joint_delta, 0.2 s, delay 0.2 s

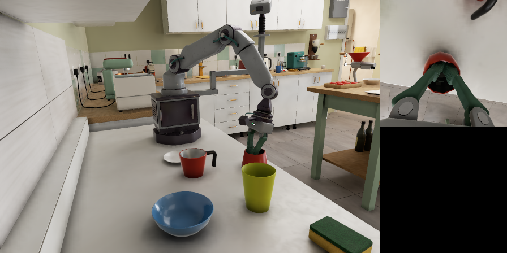R joints -25 66 80 -22 44 132, 443 145 52, 0 -29 -96, -100 0 0, 0. Camera 1132 -277 391, -92 28 -28, 30 95 -5

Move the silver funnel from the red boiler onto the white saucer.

R500532484490487513501
